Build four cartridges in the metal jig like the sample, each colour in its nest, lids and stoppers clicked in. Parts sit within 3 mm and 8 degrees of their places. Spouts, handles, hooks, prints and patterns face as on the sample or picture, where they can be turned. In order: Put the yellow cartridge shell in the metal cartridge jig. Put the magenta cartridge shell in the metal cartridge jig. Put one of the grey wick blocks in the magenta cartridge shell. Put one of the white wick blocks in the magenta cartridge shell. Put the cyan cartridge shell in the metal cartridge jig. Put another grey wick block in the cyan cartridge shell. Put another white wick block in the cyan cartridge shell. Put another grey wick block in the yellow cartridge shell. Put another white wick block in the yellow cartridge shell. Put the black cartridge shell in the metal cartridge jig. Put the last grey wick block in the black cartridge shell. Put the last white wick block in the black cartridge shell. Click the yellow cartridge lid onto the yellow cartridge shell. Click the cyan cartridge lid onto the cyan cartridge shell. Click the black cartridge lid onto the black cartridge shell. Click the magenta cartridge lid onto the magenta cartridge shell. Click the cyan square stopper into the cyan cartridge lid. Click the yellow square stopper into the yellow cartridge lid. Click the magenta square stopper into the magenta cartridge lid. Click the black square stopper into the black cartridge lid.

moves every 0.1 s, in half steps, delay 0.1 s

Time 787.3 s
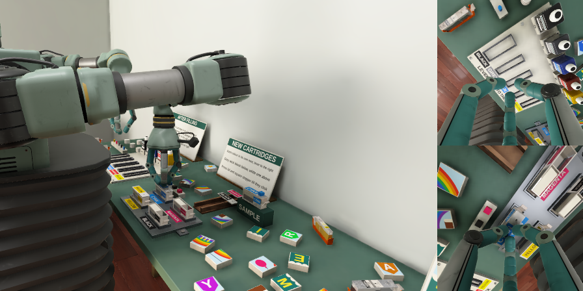C514 R466581459502600491422496437008t500489647i510506647m488507647e503506407 L415563535500600500584500555017t500516647i514492647m486491646e345511540

R498496497516516501500t500505500i495497500m504497500
R499496496508510501500t500505500m504497500
R499498498m504497500
Rt500502499i497498498m503498499
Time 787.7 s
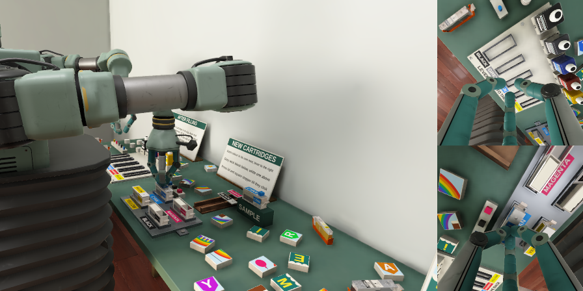C514 R466580459500600500417500445000t500493648i507505648m492505647e506509402 L415563535500600500584500555017t500516647i514492647m486491646e345511540

Rt500506497i492495496m506497497
hold
R499500496
R499506496i493495496
R499514496
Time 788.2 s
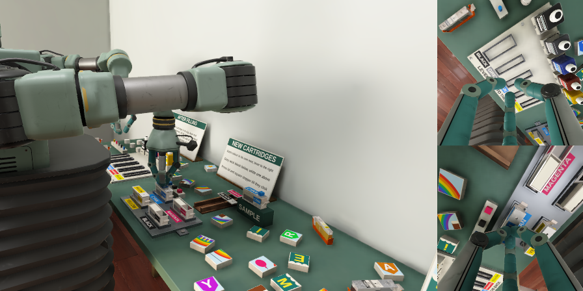C514 R466581459500600500417500445000t500494647i506504648m493504647e506510402 L415563535500600500584500555017t500516647i514492647m486491646e345511540

R500520497
R499524498
R499530498t500509496i490493494m510495495
R499536498t500516491i480487486m519489487
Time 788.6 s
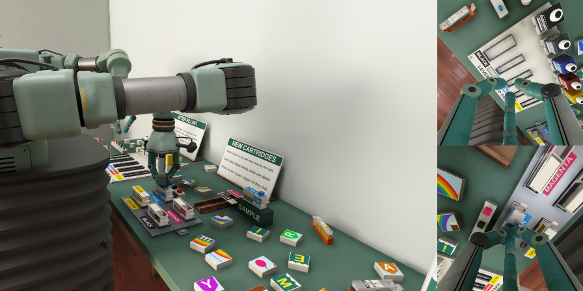C514 R466582459500600500416500445000t500494647i505504647m493504647e506510402 L415563535500600500584500555017t500516647i514492647m486491646e345511540

R500538497t500523485i472483477m527484478
hold
R499536498498498501500
R498534497
hold
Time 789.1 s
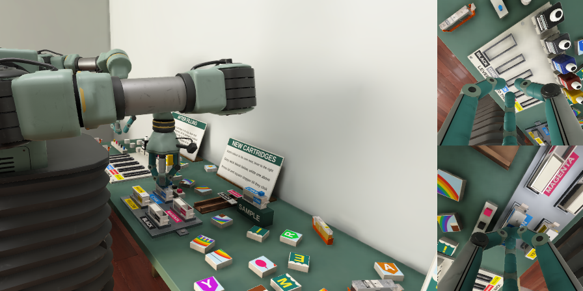C514 R466582459501600501416501445000t500495646i504504646m494504646e506511402 L415563535500600500584500555017t500516647i514492647m486491646e345512540

Rm525485480
hold
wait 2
R498514494
R501496494
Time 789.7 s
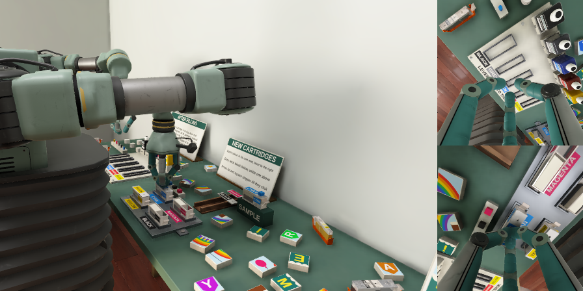C514 R466582459501600501417501444000t500496646i504504646m494504646e506511402 L415563535500600500584500555017t500516647i514492647m486491646e345512540

R511484494494496502500
R525478494490492500500
R547480492484484499500
R567486492478476497500
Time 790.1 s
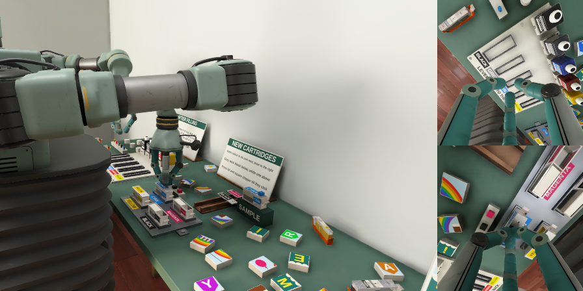C514 R469580459500600496419498442000t500495646i504505647m494504646e506509402 L415564535500600500584500555017t500516647i514492647m486491646e345512540

R581494492474472495500
R590494493471470492500t500521486i474483478
R590496493471470492500t500512492i483488486m517490487
R590494493470468490500t500494498i501499496m499500496
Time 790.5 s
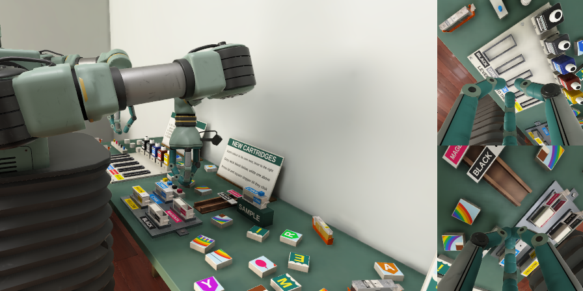C514 R486579457506597478431488429000t500495646i504504647m494504646e503501405 L415563535500600500584500555017t500516647i514492647m486491646e345511540

R590496493472468489500t500483500i515507500m487508500
R588496491472468486500t500482501i516509501m485509501
R586496491475470486500i514508502
R578500491476472485500m494504501
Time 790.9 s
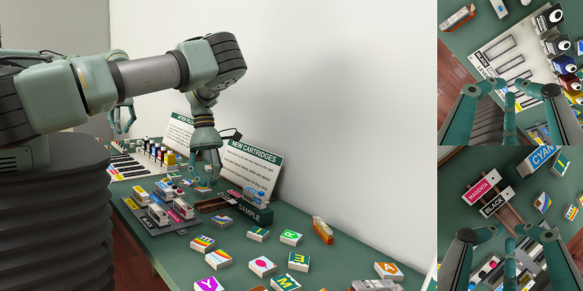C514 R501579456517592465443480420024t500479647i517510646m483510646e500498410 L415563535500600500584500555017t500516647i514492647m486491646e345511540

R560512493483478490500t500499500i503501500
R535524494490486493500i501500500
R514522495495494496500
R505512496
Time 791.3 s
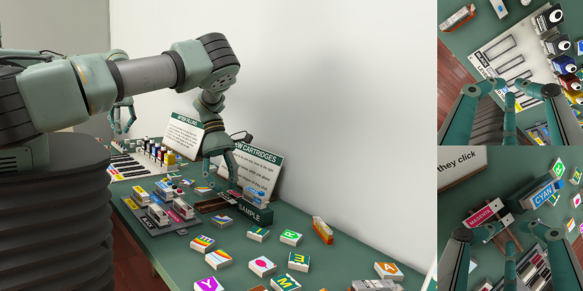C514 R511582455527587458452475416032t500476647i521512647m479512646e496499415 L415563535500600500584500555017t500516647i514492647m486491646e345511540

hold
hold
hold
R499512498500502500500
R498524501500506500500
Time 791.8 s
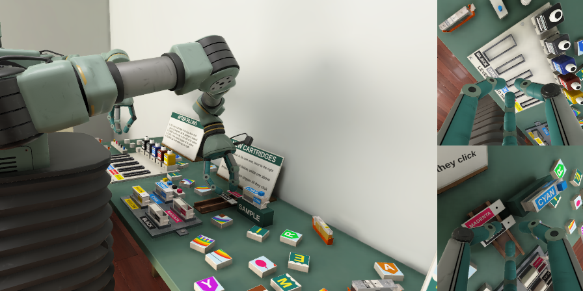C514 R511582455528586458452475416032t500476647i521512647m479512646e496500416 L415563535500600500584500555017t500516647i514492647m486491646e345511540

R498532501
R498528501502504499500
R499520498
R500510497
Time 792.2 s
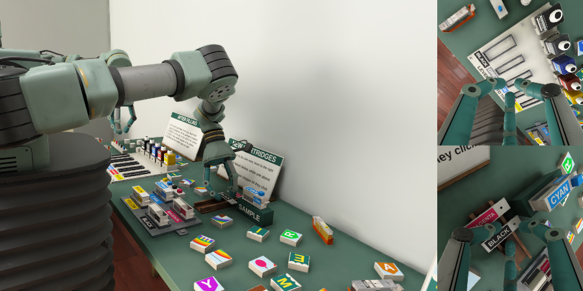C514 R511588455527586457449475417032t500476647i521512647m479512646e496504417 L415564535500600500584500555017t500516647i514492647m486491646e345511540

hold
hold
Rt500505500i496498500m502498500
Rt500503499i497498499m502498499
Rt500504498i495497498m504497498
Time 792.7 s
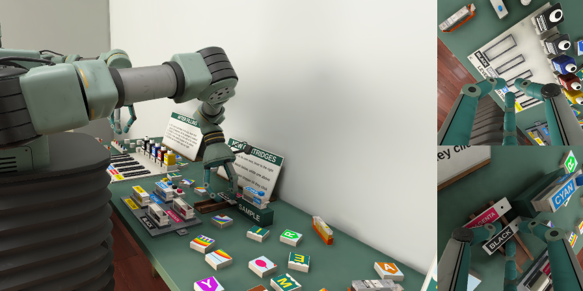C514 R511589455527587458449475417031t500477647i520512647m480512646e496505417 L415563535500600500584500555017t500516647i514492647m486491646e345511540

Rt500503499i496498499m504497499
Ri497498499
hold
R498496497t500502499
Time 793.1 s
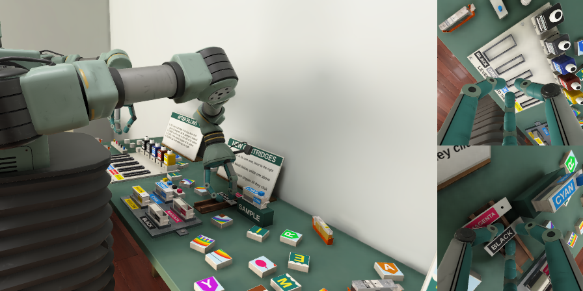C514 R511589455527587458449475417022t500480646i516509645m483510646e496505417 L415563535500600500584500555017t500516647i514492647m486491646e345511540

R499486498t500503499i499499500m502498499
R499474498
R500464497
R499462496i499500500m503497499
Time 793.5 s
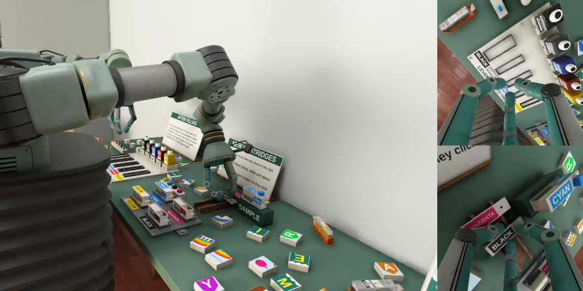C514 R511587456527587458449475417021t500481646i515508645m483510646e496504417 L415563535500600500584500555017t500516647i514492647m486491646e345511540

R499472496
hold
hold
hold
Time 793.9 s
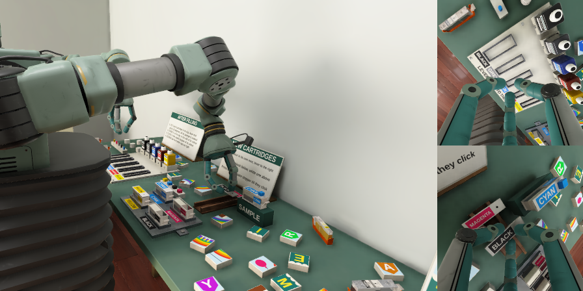C514 R511582455527587458449475417020t500481646i514508645m484510646e496500416 L415563535500600500584500555017t500516647i514492647m486491646e345511540

R492482493
R480470483
R450470463
R421484442497500500500
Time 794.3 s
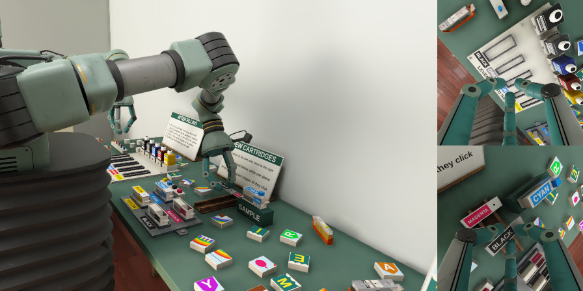C514 R509580454527587458449475417020t500481646i514508645m484510646e496498416 L415564535500600500584500555017t500516647i514492647m486491646e345511540

R402494429
R394498425496502501500
R392498423497502500500
R392498423
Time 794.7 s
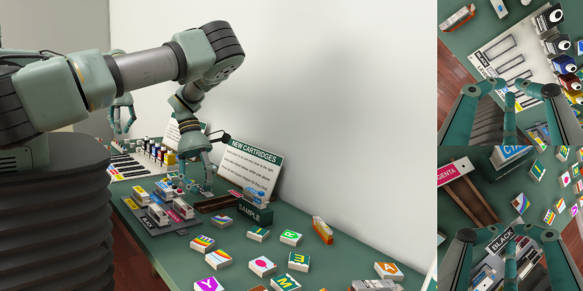C514 R492579442527586456449474418020t500481646i514508645m484510646e498493410 L415563535500600500584500555017t500516647i514492647m486491646e345511540

R396498425497500500500e504512499
R403498430496500501500e502520506
R422504443
R444506459
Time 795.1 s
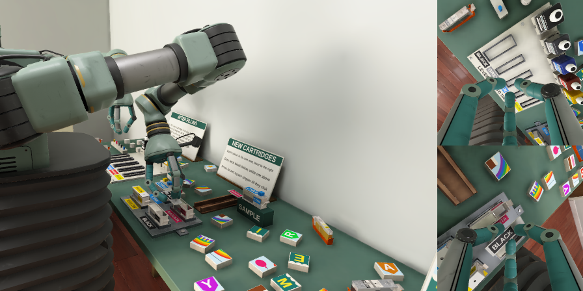C514 R474579429528585455449473418020t500481646i514508645m484510646e499494409 L415563535500600500584500555017t500516647i514492647m486491646e345511540

R470506477m502496499
hold
R498500497
hold
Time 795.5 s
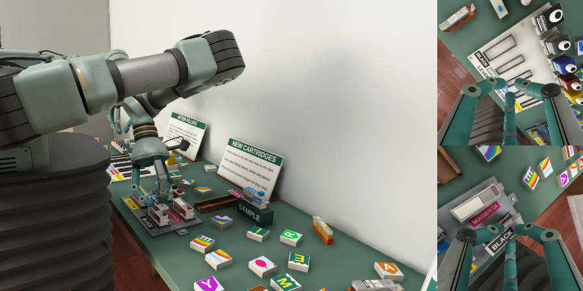C514 R469580425528585454449473418020t500481646i514508645m484510646e499497411 L415563535500600500584500555017t500516647i514492647m486491646e345512540

hold
R499500498497500500500
R499504498496498501500
R499510498
R500514497497498502500
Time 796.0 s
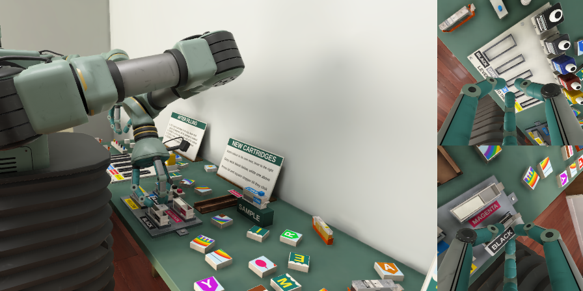C514 R468580425528584453449471419020t500481646i514508645m483510646e498497412 L415563535500600500584500555017t500516647i514492647m486491646e345512540

R500516497498498501500
R499512496
R498506497
Rt500502500m502497499
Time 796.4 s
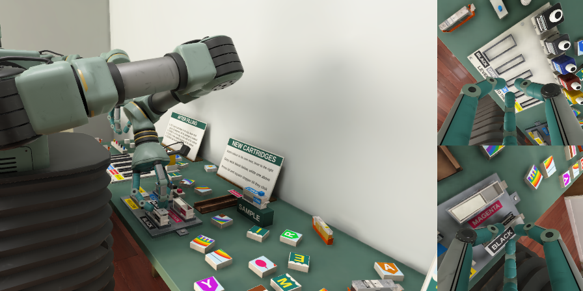C514 R469583425527583452451469419020t500481646i514508645m483510646e498500413 L415563535500600500584500555017t500516647i514492647m486491646e345512540

Rt500501500m501499500
R500498497t500499500i501500500m499500500
Rt500498500i502501500m498501500
Rt500496500i504502500m497502500
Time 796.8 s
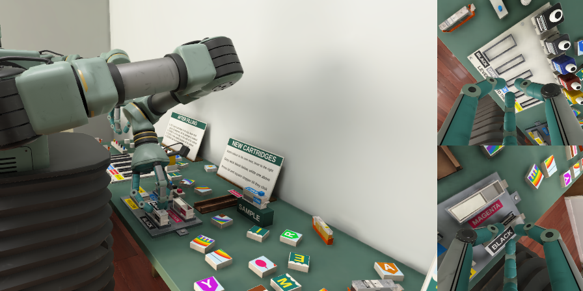C514 R468583425527583452451470419021t500480646i514508645m483510647e498500413 L415563535500600500584500555017t500516647i514492647m486491646e345512540

Rt500495500i504503500m496502500
Rt500495500i506504501m496502500
Ri505503501m497502500
Rt500498500i504502501m498501500
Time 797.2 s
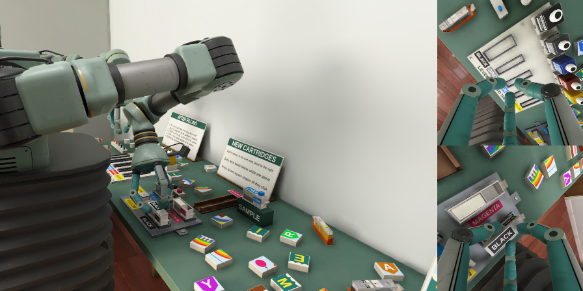C514 R468583425527583452451470419032t500475646i519511645m479513647e498500413 L415563535500600500584500555017t500516647i514492647m486491646e345512540

Ri503501501
Ri502501501m499500500
hold
R499496498
R499486498503502500500
R500476497507506502500
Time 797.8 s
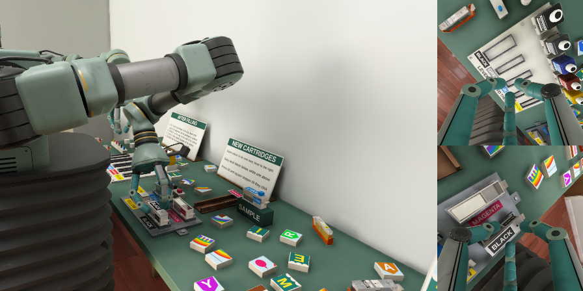C514 R468583425527583452451470419036t500474646i523513647m477513647e498500413 L415563535500600500584500555017t500516647i514492647m486491646e345512540

R500478497515514506500
R501488494520520510500t500504500i496498500m504498500
R501496494524524512500t500505500
R501498494524524512500i495497500m504498500
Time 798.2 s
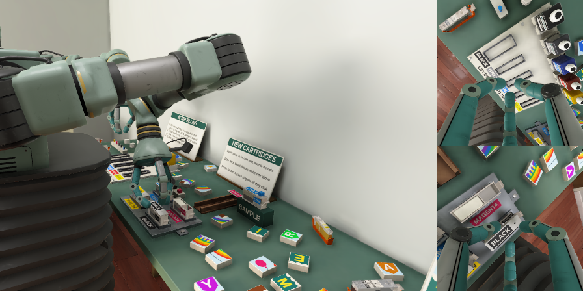C514 R468580425520589458445475421033t500475646i521512647m478512647e502499407 L415563535500600500584500555017t500516647i514492647m486491646e345512540

R499496496526526511500t500505500i495497500m504497500
R499498496526526508500t500505500i495497500m504497500
R499498496526526508500i495497500m504497500
R501498494526524505500t500505500i495497500m505498500
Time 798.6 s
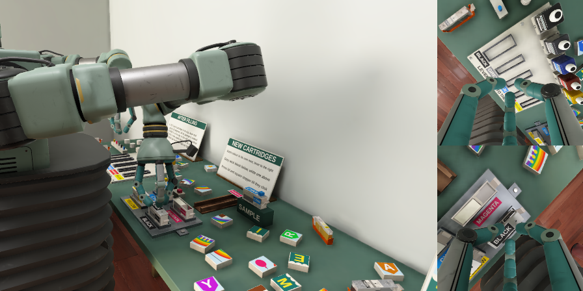C514 R468581425507596472432484428020t500482646i515509647m484509647e510503392 L415563535500600500584500555017t500516647i514492647m486491646e345512540

R499498496526524505500t500505500i495497500m505498500
R499498496526524505500i495497500m505498500
R499498496528524504500t500505500i495497500m505497500
R498498494527522502500t500505500i495497500m505497500
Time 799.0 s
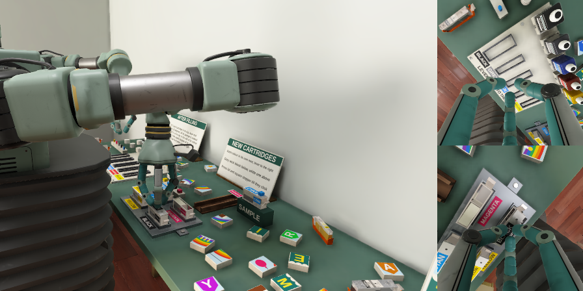C514 R468581425501599486424492436009t500487646i510506647m488507647e513506384 L415563535500600500584500555017t500516647i514492647m486491646e345512540

R498498494521520502500t500505500i495497499m505497499
R499498496517514502500t500505500i495497499m505497499
R500498497510510500500t500505500m505497500
Rt500503498i495497497m504498498
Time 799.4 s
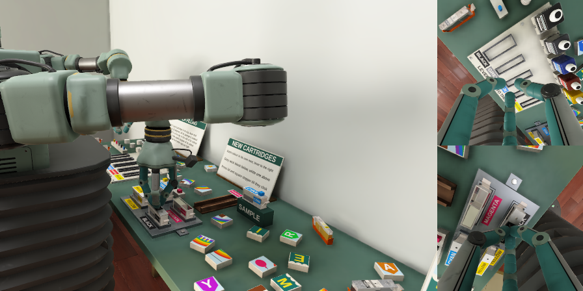C514 R468581425499600499417499444000t500492647i506504647m493504647e515510375 L415563535500600500584500555017t500516647i514492647m486491646e345512540

Rt500505498i493496497m506496497
Ri492495496m506496496
Rt500505498
hold
R499506498i493496496
R499514498500498500500
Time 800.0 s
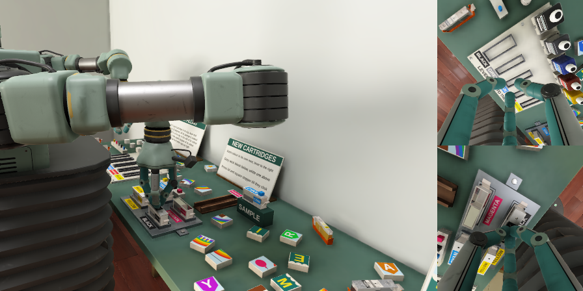C514 R468581425500600500416500446000t500493647i506503648m493504647e515511374 L415564535500600500584500555017t500516647i514492647m486491646e345512540

R499522498
R500522497
R500530497t500512493i484491490m515492490
R500536497t500519488i476486481m524486482
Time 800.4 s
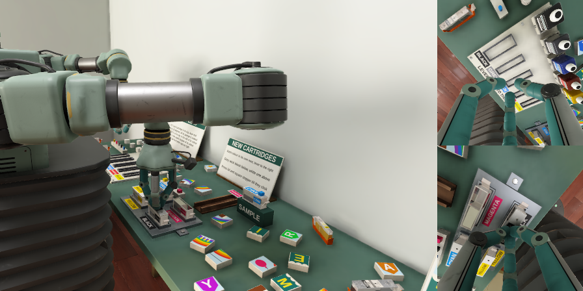C514 R468582425500600500417500445000t500493647i506503647m493504647e515512375 L415563535500600500584500555017t500516647i514492647m486491646e345512540

R499536496t500522486i472484477m527484478
Ri473484479
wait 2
Rm526485480
hold
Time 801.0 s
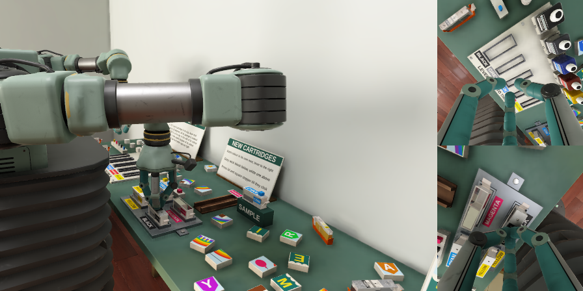C514 R468582426501600501417501445000t500494646i504503646m494503646e515512375 L415563535500600500584500555017t500516647i514492647m486491646e345512540

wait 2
R499514496
R502494496
R511484504494496502500
R528478517491492502500
R553480538484484499500i473484478m526485479
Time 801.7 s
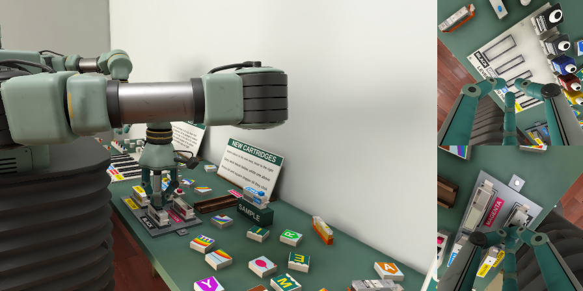C514 R469581426500600498417499444000t500494646i505503647m494503646e515511375 L415564535500600500584500555017t500516647i514492647m486491646e345512540

R576488555478476497500
R593494568472472493500
R601496572471470492500t500521487
R604494572471468492500t500512492i483490486m517491487
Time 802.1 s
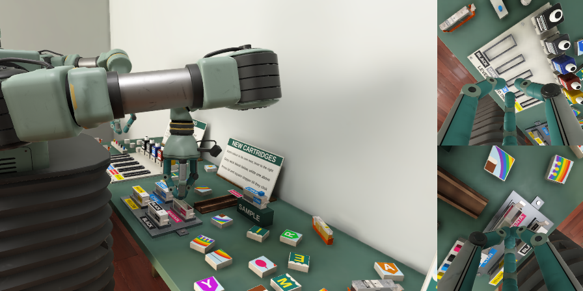C514 R483579436503599484426491433000t500494646i505503647m494503646e513505382 L415563535500600500584500555017t500516647i514492647m486491646e345512540

R603494571471468492500t500495498i502501496m499501496
R601494572472468489500t500483500i515509500m486508500
R601496572472468486500t500482501i516510501m484509501
R597498570474468485500
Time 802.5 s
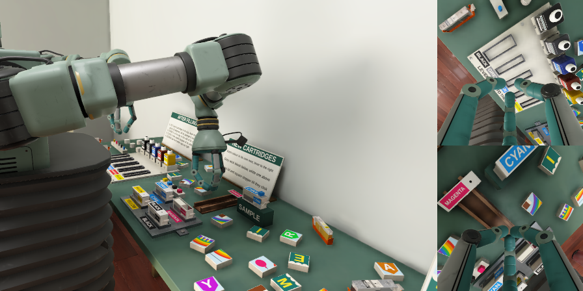C514 R504579451514593466441480422019t500480646i514509646m485508645e503498405 L415563535500600500584500555017t500516647i514492647m486491646e345512540

R590500563476470485500t500495500m493504501
R566514545484478489500t500499500
R540524527491486492500
R517524510t500501500i500499500m501500500
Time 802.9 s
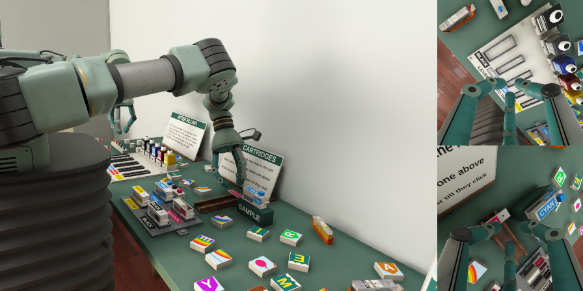C514 R517580460525587458451474417033t500475646i521513647m478512646e495501418 L415564535500600500584500555017t500516647i514492647m486491646e345512540

R506512501
hold
hold
R502510499
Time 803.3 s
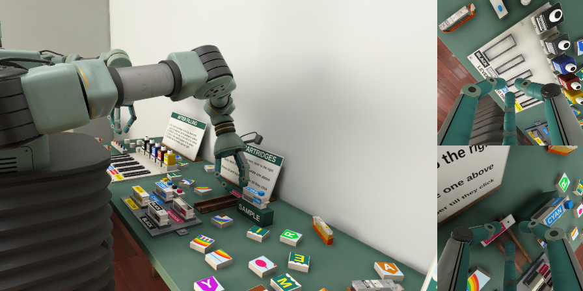C514 R519582461527587458452474416032t500476646i521512647m479512646e493504420 L415563535500600500584500555017t500516647i514492647m486491646e345512540

R507524500500504500500
R507532500
R504530499
R502520499502500499500
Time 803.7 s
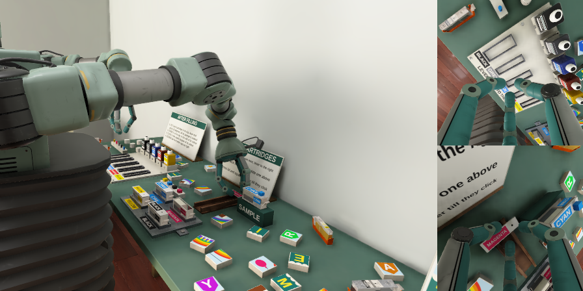C514 R520587461526586457450474417032t500476646i521512647m479512646e493507422 L415563535500600500584500555017t500516647i514492647m486491646e345512540

hold
R499502496
hold
Rm499500500
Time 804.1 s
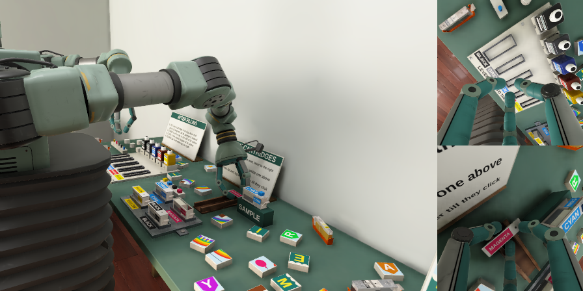C514 R520589461527587458450475417032t500476646i521512647m480512646e493509422 L415563535500600500584500555017t500516647i514492647m486491646e345512540

Rt500504500i496498500m503498500
hold
Rt500501500i498499499m501499500
Rt500503499i495498498m504497498
R498496497i495498498m504498498
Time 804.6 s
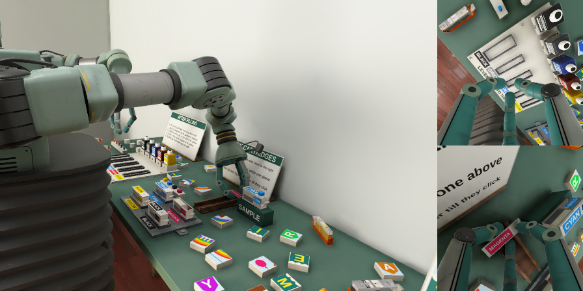C514 R520589461527587458450475417025t500479646i518510647m482510646e493510422 L415563535500600500584500555017t500516647i514492647m486491646e345512540

R498486497t500501500i499500500m501499500
R499474498t500502499i499499499m502498499
R500462497
R499462496i499499500m503498499
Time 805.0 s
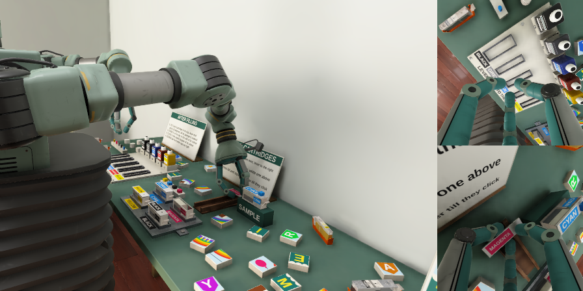C514 R520587461527587458450475417022t500480646i515509645m483510646e493508422 L415563535500600500584500555017t500516647i514492647m486491646e345512540

R499472496
hold
hold
hold
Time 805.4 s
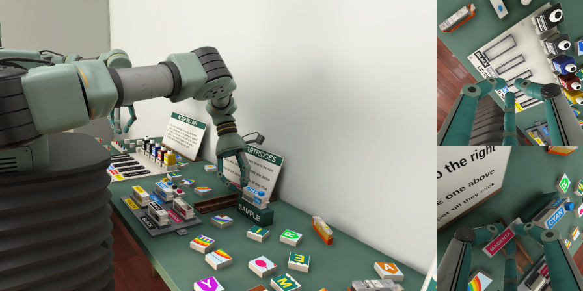C514 R520582461527587458450475417020t500480646i514508645m484510646e493505421 L415563535500600500584500555017t500516647i514492647m486491646e345512540

R492484493
R484470485
R458470467t500502500m501497500
R433482448500502500500
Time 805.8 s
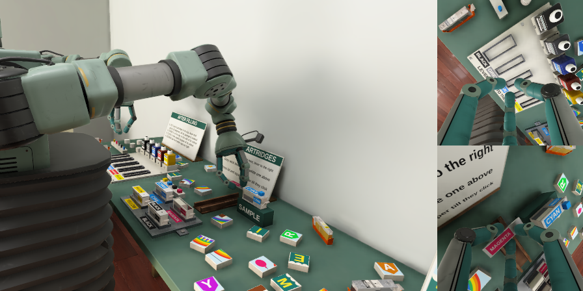C514 R519580461527587458450475417020t500480646i514508645m484510646e493503420 L415564535500600500584500555017t500516647i514492647m486491646e345512540

R414494432
R406498425503504500500t500503499i499499499m503496498
R404498425
R402498426
